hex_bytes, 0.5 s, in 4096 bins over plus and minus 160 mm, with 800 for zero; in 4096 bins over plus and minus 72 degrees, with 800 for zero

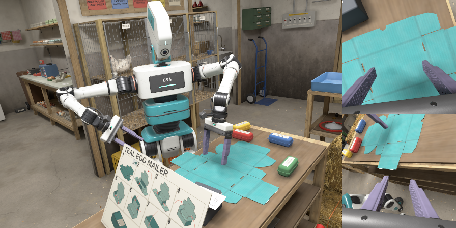R -216 528 1068, 74 67 8, -47 60 -64, 50. L 135 573 967, -17 98 -11, -55 0 84, 110. Base. Camera 671, -4 34 94, 99 10 0

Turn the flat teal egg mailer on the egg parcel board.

7109768CA8BC873AAC9C7800800805800800800240800800800
